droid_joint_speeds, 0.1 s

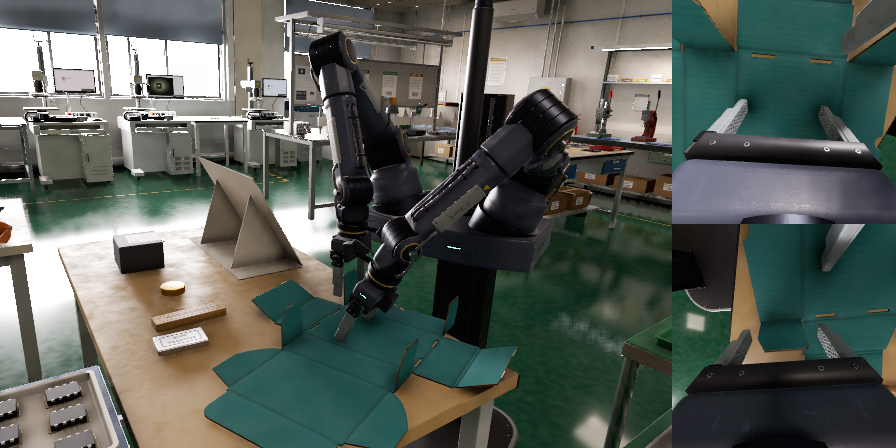R joints -12 49 -2 120 -52 23 -29, 368 -120 846, 0 0 -100, 100 1 0, 96. L joints 1 69 19 90 -33 25 -53, 486 -32 818, 0 -41 -91, -100 -1 0, 104. Torso joints 579. Base. Camera 1269 408 1290, -81 -52 -28, -55 84 4

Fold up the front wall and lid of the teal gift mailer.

[0.01, 0.00, 0.01, -0.01, 0.01, 0.01, -0.01, 0.13, 0.00, 0.00, 0.00, -0.01, 0.00, 0.01, 0.00, 0.05, -0.002, 0.000, 0.000, 0.00]
